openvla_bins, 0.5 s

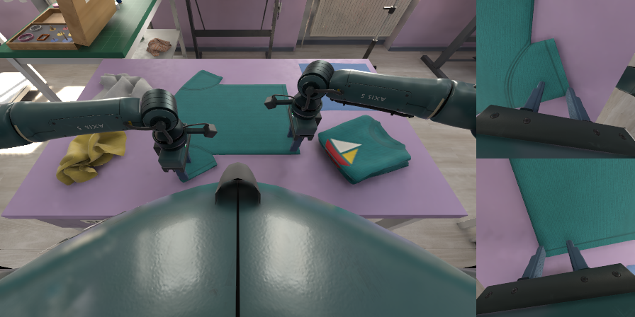R 163 -53 584, 0 53 85, 0 -85 53, 42. L -144 25 535, 0 54 84, -1 84 -54, 42. Base. Head 0 57. Camera 1309, 0 -54 -84

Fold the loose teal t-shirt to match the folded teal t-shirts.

128 130 131 128 128 128 97 128 130 131 128 128 128 98 128 128 128 128 128
